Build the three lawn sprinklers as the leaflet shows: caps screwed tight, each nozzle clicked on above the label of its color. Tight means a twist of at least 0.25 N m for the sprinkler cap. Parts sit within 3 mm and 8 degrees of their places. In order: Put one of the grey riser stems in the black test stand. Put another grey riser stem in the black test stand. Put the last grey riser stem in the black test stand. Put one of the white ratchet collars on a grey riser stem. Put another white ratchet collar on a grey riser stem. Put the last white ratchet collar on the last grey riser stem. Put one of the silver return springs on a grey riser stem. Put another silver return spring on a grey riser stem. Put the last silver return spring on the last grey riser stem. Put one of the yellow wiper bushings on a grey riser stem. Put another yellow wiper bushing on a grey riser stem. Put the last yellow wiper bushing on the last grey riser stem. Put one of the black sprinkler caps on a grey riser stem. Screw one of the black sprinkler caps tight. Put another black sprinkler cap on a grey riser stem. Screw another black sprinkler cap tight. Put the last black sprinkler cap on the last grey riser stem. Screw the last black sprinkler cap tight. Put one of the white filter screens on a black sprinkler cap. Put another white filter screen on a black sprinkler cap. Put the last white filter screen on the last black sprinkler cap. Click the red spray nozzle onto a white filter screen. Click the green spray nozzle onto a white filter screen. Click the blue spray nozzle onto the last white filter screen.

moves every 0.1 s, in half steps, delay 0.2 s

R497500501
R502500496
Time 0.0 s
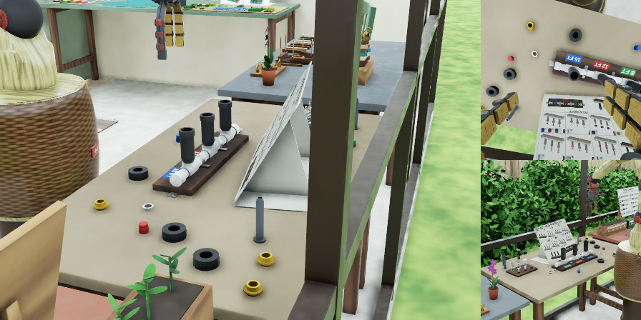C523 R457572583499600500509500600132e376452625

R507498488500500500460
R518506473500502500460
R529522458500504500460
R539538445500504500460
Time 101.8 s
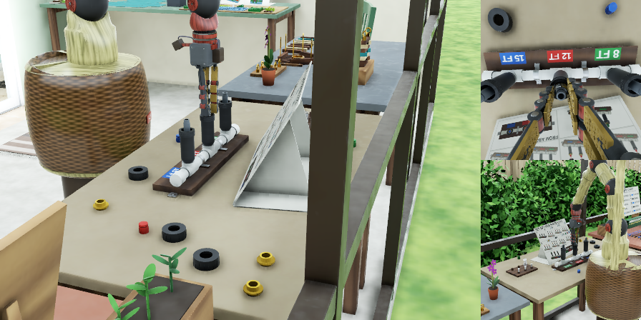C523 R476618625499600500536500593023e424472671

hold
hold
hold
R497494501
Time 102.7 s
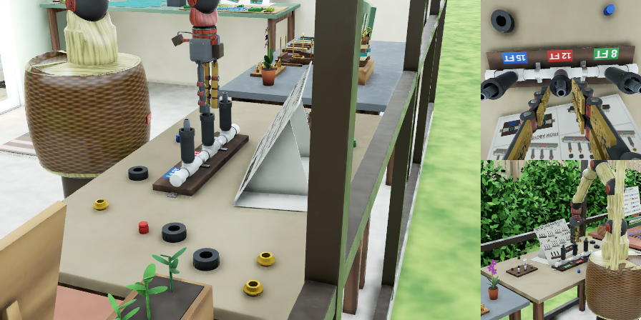C523 R476610625500600500536500593038e420468675

R568470566
R574492575
R573508579
R573516579
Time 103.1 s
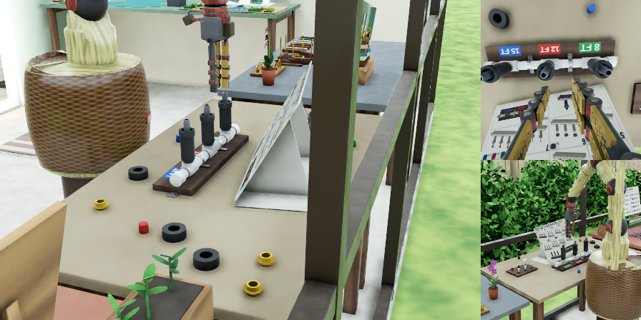C523 R489602637499600500536501593039e423466682

R570522580
R570526580
R571530578
R572534576
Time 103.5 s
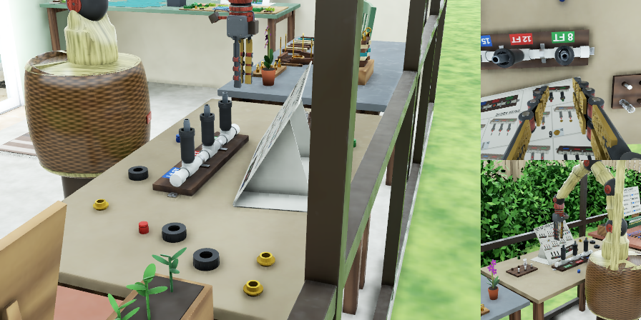C523 R503606652498600499536501593041e433469687

R571538574
R572538572
R576540567
R581544561
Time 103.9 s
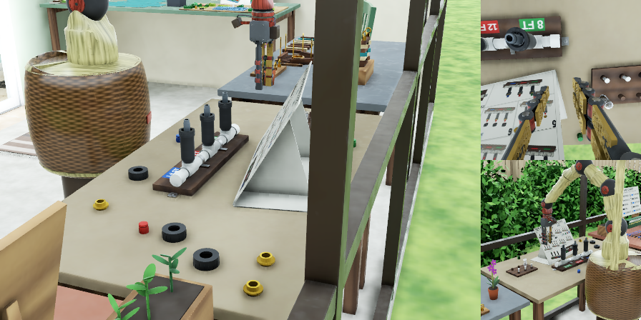C523 R519613668498600499536501593041e445476692

R584548553
R584550547
R578548537
R565546526
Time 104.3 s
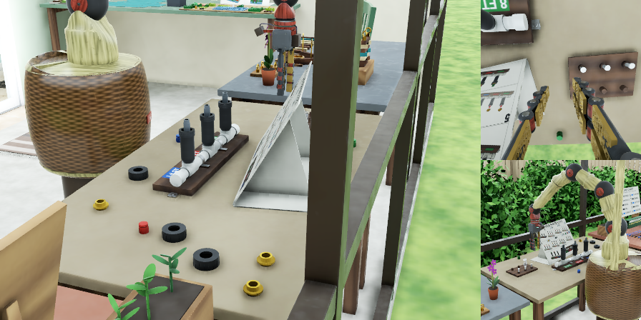C523 R536622681498600499536501593041e460488696

R545540517
R527532509
R512520503
R503510499
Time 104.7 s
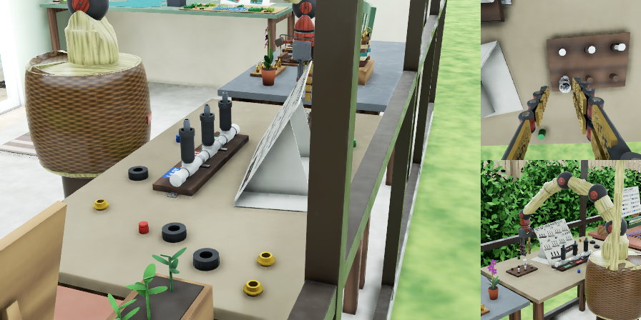C523 R549632687498600499536501593041e468498698

hold
hold
hold
hold
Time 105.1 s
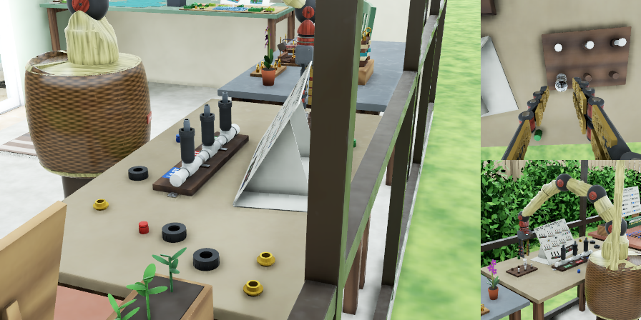C523 R550633687499600500536501593041e469499698

hold
R499500497
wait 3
R497510501
R497518501
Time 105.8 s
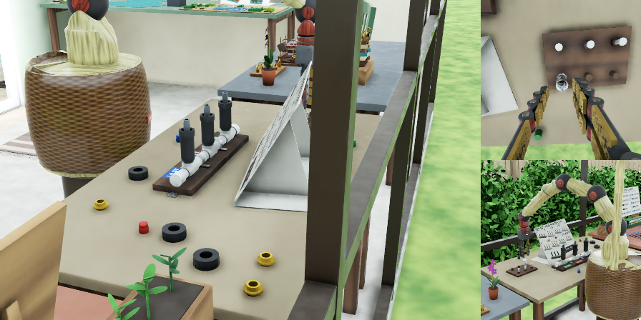C523 R550633686499600500536501593041e469499698

R497524501
R499524502
R497522501
R497520501
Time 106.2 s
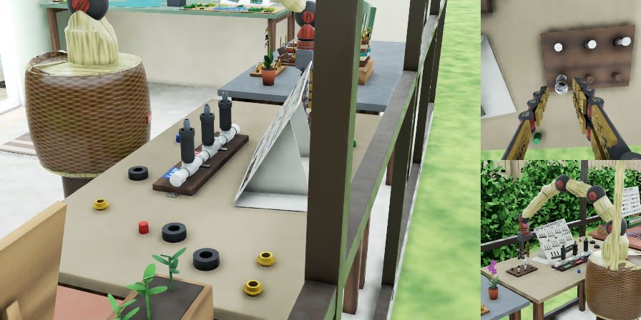C523 R550638687499600500536501593041e470501698

R498516499
R498512499
hold
hold
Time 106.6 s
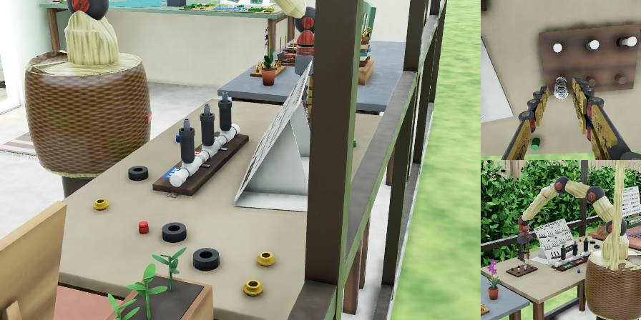C523 R550641687499600500536501593041e471503698

R498500499500500500477
hold
hold
hold
hold
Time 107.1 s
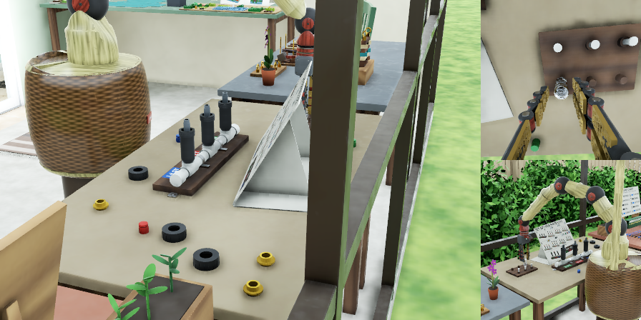C523 R550641687499600500536501593035e472503698

hold
hold
hold
R497500501500500500494
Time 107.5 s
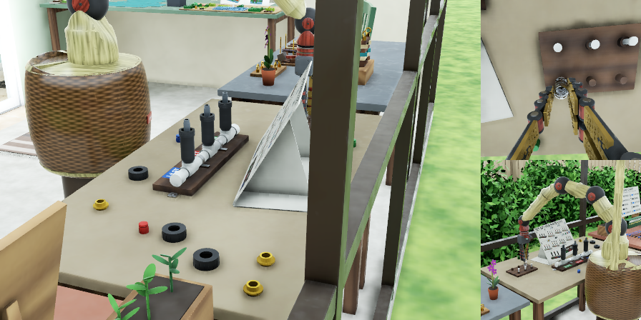C523 R550641687499600500536501593023e472503698

hold
R498500499
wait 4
R498490499
R498476499
R497458501
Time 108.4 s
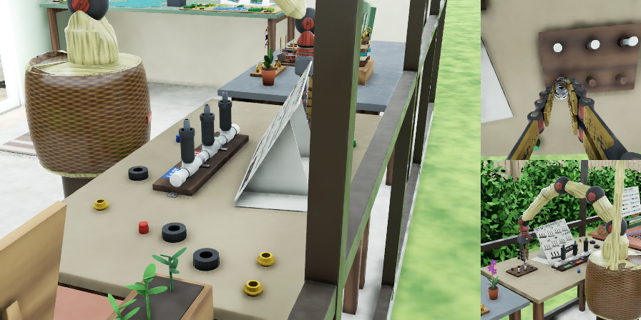C523 R550640687499600500536501593022e471503698

R494444499
R476428494
R454422485
R435428468
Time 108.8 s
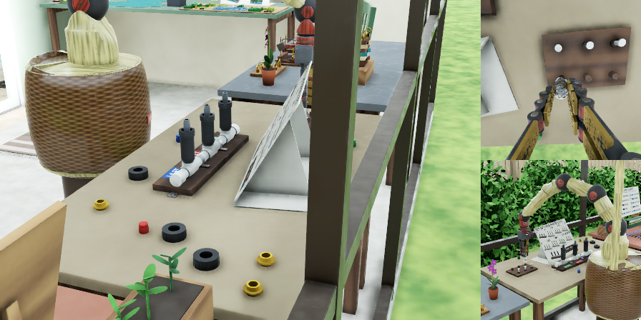C523 R548629686499600499536501593022e466495698

R426438453
R423450441
R424458433
R424464428
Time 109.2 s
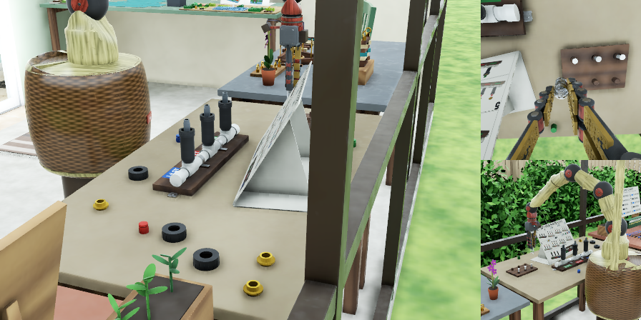C523 R532613676500600500536500593022e452481695

R426466425
R426470423
R427472421
R428474419
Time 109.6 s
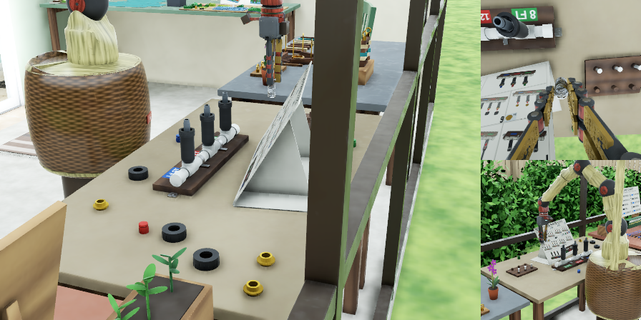C523 R516606660500600500536500593022e440473689

R429476417
R429480417
R429482417
R431482416
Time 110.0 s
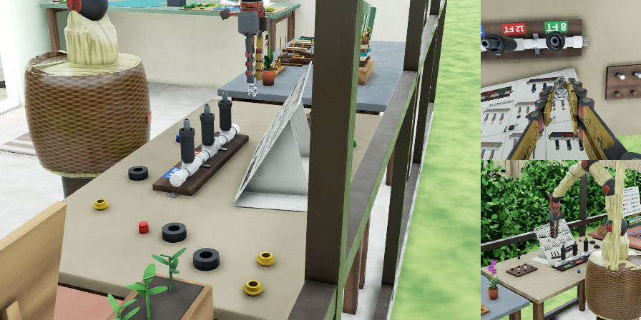C523 R504601645500600501536499593022e430468683

R432484414
R430486414
R430486414
R430488414
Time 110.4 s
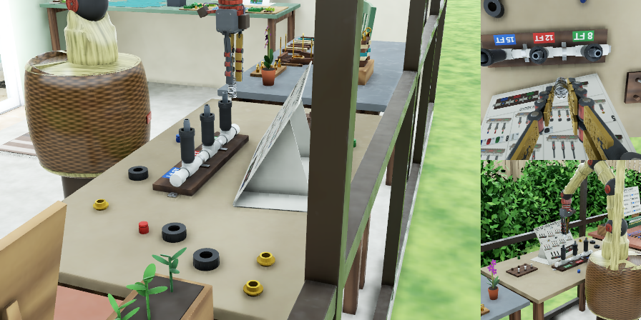C523 R489597626500600501536499593022e423466678

R430492414
R430496414
R433498417
R442502427
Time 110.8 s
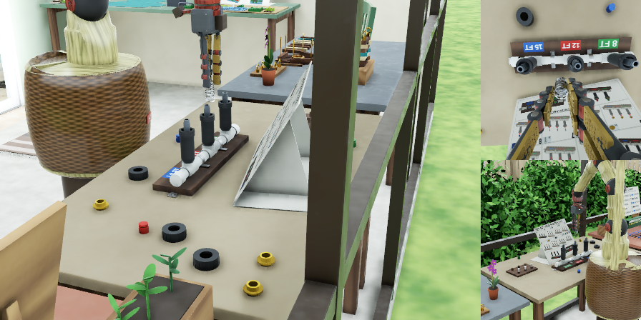C523 R473595606500600501536499593022e417466671

R453508443
R466514462
R479516478
hold
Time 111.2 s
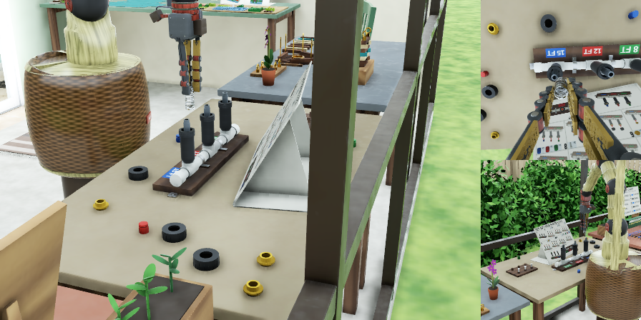C523 R465596595500600501536499593022e414468665

R496504500
hold
hold
hold
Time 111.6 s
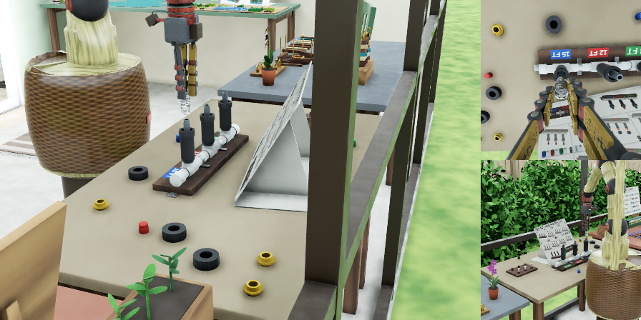C523 R464597594499600500536500593022e414468664

hold
hold
R498500504
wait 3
R499512502
R500524504
R498526504
R499520502
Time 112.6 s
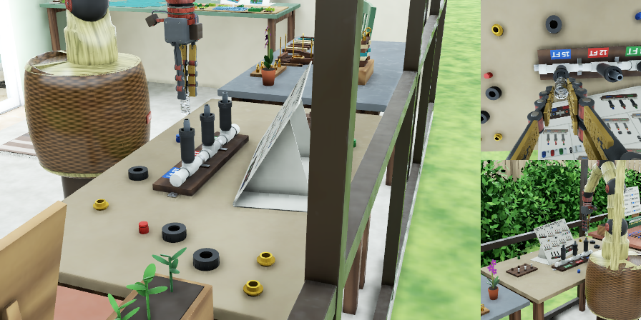C523 R464599594499600501536500593022e415469663

R497520501
R499522502
R498524504
R498524504
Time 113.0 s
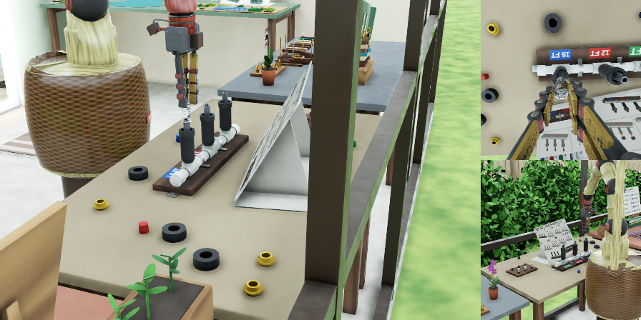C523 R464604594499600500536500593022e416471661

R497522503
R497520501
R497526501
R499532502
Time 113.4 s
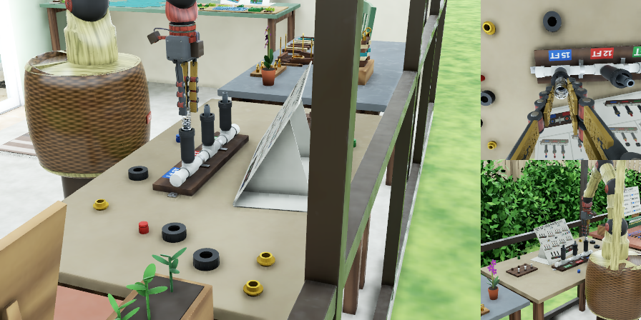C523 R464609594499600501536500593022e418473659

R499534502
R498532504
R497524503
R497514501
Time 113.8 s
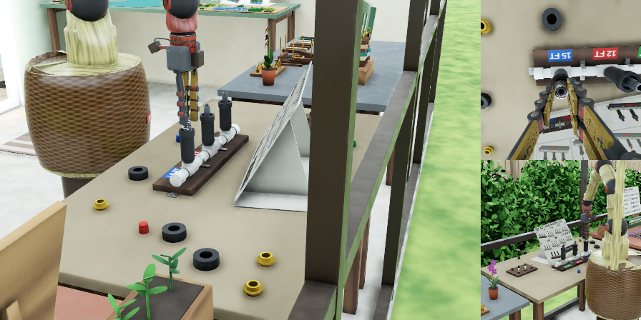C523 R464616594499600501536500593022e420476656

R499506502
hold
hold
R497500503
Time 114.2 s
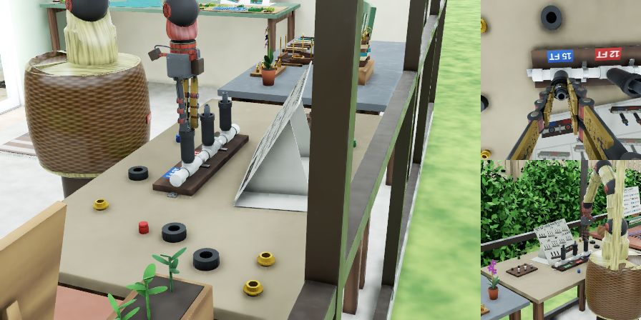C523 R464618594499600500536500593022e420477656

R497500503500500500515
hold
hold
hold
hold
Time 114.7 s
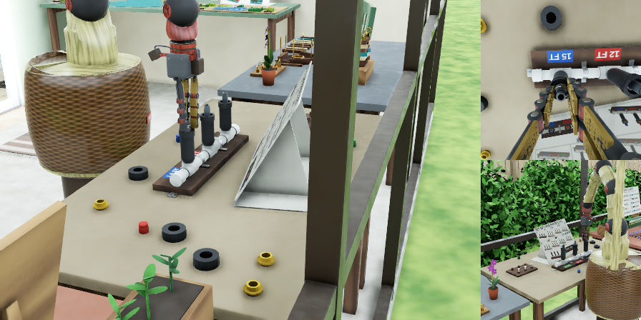C523 R464618594499600501536500593022e420477656

hold
hold
hold
R499498502
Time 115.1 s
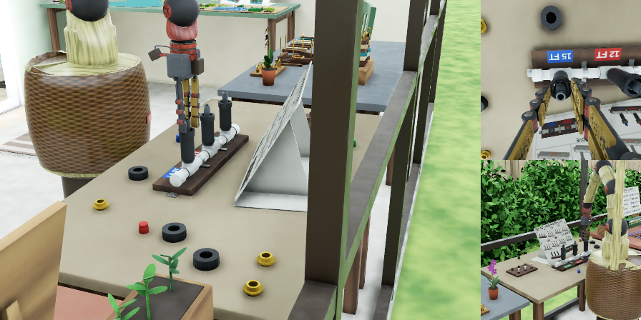C523 R464618594499600501536500593038e420477656

R499486502
R497470501
R494450504
R483440504500500500504
